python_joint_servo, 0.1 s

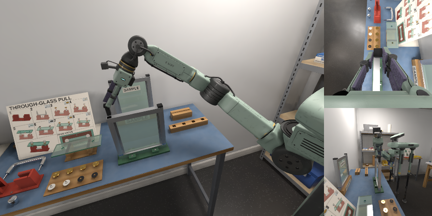R joints -17 117 -67 46 -80 88 -6, 676 536 336, 12 59 -80, 98 -20 0, 23. Torso joints 593. Base. Camera 87 570 616, 78 -35 -52, -45 -89 -8
arm.servo_j([-0.301, 2.037, -1.163, 0.805, -1.389, 1.534, -0.113])
arm.gripper.move(0.023)
torso.move(0.593)
base.move(0.000, 0.000, 0.000)

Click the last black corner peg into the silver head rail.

arm.servo_j([-0.301, 2.031, -1.164, 0.824, -1.391, 1.524, -0.099])
arm.gripper.move(0.000)
